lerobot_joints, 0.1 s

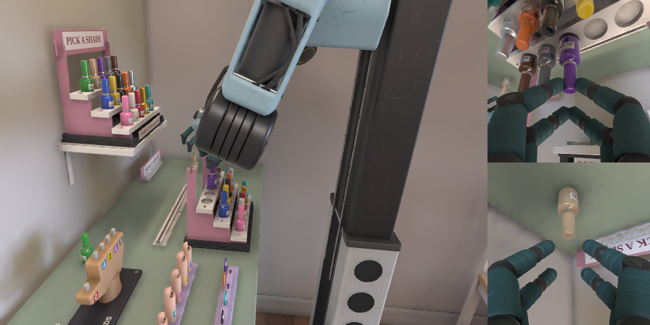R joints -19 52 -20 90 2 -39 -12, 387 -475 99, 49 -32 -81, 54 84 0, 29, tips 18 -23 131, 19 23 131, -19 22 131, -19 -22 131. L joints 20 9 -93 103 -13 -78 -22, 262 -118 192, 51 -29 -81, 49 87 0, 8, tips 19 13 130, 19 -11 130, -19 -5 128, -19 6 128. Torso joints 933. Base. Camera 127 686 511, 5 -93 -37, -100 -8 6
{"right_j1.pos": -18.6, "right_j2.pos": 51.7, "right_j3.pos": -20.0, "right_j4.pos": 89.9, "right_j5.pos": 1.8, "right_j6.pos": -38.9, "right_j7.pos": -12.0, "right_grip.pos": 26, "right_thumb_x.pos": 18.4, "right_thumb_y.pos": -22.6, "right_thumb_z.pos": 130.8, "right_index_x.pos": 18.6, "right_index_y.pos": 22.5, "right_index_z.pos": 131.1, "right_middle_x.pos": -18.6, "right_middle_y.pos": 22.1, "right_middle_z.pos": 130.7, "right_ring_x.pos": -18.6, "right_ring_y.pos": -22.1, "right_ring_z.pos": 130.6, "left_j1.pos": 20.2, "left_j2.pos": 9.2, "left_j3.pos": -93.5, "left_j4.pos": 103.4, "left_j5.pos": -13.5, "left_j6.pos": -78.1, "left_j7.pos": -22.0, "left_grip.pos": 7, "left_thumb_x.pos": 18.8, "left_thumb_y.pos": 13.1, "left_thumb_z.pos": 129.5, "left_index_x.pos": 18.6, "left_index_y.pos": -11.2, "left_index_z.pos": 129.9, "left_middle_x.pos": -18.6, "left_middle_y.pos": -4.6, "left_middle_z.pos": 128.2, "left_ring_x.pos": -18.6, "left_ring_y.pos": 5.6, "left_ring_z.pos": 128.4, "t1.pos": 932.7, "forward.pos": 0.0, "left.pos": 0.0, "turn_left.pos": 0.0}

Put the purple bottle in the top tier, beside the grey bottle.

{"right_j1.pos": -18.7, "right_j2.pos": 51.7, "right_j3.pos": -20.0, "right_j4.pos": 90.0, "right_j5.pos": 1.8, "right_j6.pos": -38.9, "right_j7.pos": -12.0, "right_grip.pos": 26, "right_thumb_x.pos": 18.4, "right_thumb_y.pos": -22.6, "right_thumb_z.pos": 130.8, "right_index_x.pos": 18.6, "right_index_y.pos": 22.6, "right_index_z.pos": 131.0, "right_middle_x.pos": -18.6, "right_middle_y.pos": 22.4, "right_middle_z.pos": 130.6, "right_ring_x.pos": -18.6, "right_ring_y.pos": -22.4, "right_ring_z.pos": 130.5, "left_j1.pos": 20.3, "left_j2.pos": 8.9, "left_j3.pos": -94.4, "left_j4.pos": 101.2, "left_j5.pos": -13.9, "left_j6.pos": -76.8, "left_j7.pos": -20.3, "left_grip.pos": 0, "left_thumb_x.pos": 18.8, "left_thumb_y.pos": -3.0, "left_thumb_z.pos": 122.5, "left_index_x.pos": 18.6, "left_index_y.pos": 14.8, "left_index_z.pos": 114.9, "left_middle_x.pos": -18.6, "left_middle_y.pos": 16.4, "left_middle_z.pos": 115.2, "left_ring_x.pos": -18.6, "left_ring_y.pos": -15.5, "left_ring_z.pos": 115.4, "t1.pos": 932.7, "forward.pos": -0.1, "left.pos": -0.1, "turn_left.pos": 0.0}
